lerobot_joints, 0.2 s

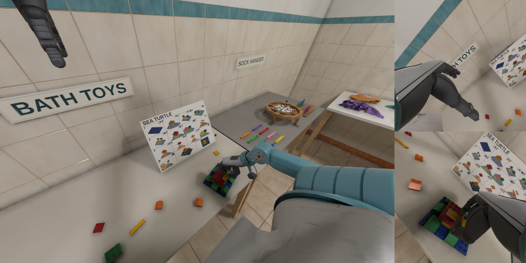R joints -37 50 23 117 64 -48 -10, 312 -406 66, -3 10 -99, 97 25 -1, 4, tips 18 33 106, 18 59 108, 6 44 63. L joints 122 -5 -57 62 64 -114 59, 472 -32 598, 0 0 -100, -100 0 0, 96, tips 15 12 123, 21 -106 124, 4 -106 125. Torso joints 385. Base. Camera 111 -54 634, 61 -50 -62, -63 -77 0
{"right_j1.pos": -36.8, "right_j2.pos": 50.3, "right_j3.pos": 22.9, "right_j4.pos": 117.4, "right_j5.pos": 64.4, "right_j6.pos": -48.0, "right_j7.pos": -9.8, "right_grip.pos": 4, "right_thumb_x.pos": 18.0, "right_thumb_y.pos": 32.9, "right_thumb_z.pos": 106.3, "right_index_x.pos": 18.4, "right_index_y.pos": 59.3, "right_index_z.pos": 107.6, "right_middle_x.pos": 6.2, "right_middle_y.pos": 44.2, "right_middle_z.pos": 63.4, "left_j1.pos": 121.9, "left_j2.pos": -4.9, "left_j3.pos": -57.2, "left_j4.pos": 62.0, "left_j5.pos": 64.1, "left_j6.pos": -114.0, "left_j7.pos": 58.6, "left_grip.pos": 100, "left_thumb_x.pos": 15.2, "left_thumb_y.pos": 12.0, "left_thumb_z.pos": 123.1, "left_index_x.pos": 21.2, "left_index_y.pos": -105.7, "left_index_z.pos": 124.2, "left_middle_x.pos": 4.1, "left_middle_y.pos": -106.2, "left_middle_z.pos": 125.3, "t1.pos": 384.8, "forward.pos": 0.0, "left.pos": 0.0, "turn_left.pos": 0.0}

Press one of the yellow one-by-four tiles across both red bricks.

{"right_j1.pos": -35.9, "right_j2.pos": 49.3, "right_j3.pos": 21.2, "right_j4.pos": 117.3, "right_j5.pos": 63.4, "right_j6.pos": -47.1, "right_j7.pos": -9.3, "right_grip.pos": 0, "right_thumb_x.pos": 18.4, "right_thumb_y.pos": 37.4, "right_thumb_z.pos": 104.0, "right_index_x.pos": 19.3, "right_index_y.pos": 54.3, "right_index_z.pos": 105.3, "right_middle_x.pos": 6.2, "right_middle_y.pos": 44.2, "right_middle_z.pos": 63.3, "left_j1.pos": 121.9, "left_j2.pos": -4.8, "left_j3.pos": -57.2, "left_j4.pos": 62.1, "left_j5.pos": 64.2, "left_j6.pos": -114.0, "left_j7.pos": 58.6, "left_grip.pos": 100, "left_thumb_x.pos": 15.2, "left_thumb_y.pos": 12.0, "left_thumb_z.pos": 123.1, "left_index_x.pos": 21.2, "left_index_y.pos": -105.7, "left_index_z.pos": 124.2, "left_middle_x.pos": 4.1, "left_middle_y.pos": -106.2, "left_middle_z.pos": 125.3, "t1.pos": 384.8, "forward.pos": 0.0, "left.pos": 0.0, "turn_left.pos": 0.0}
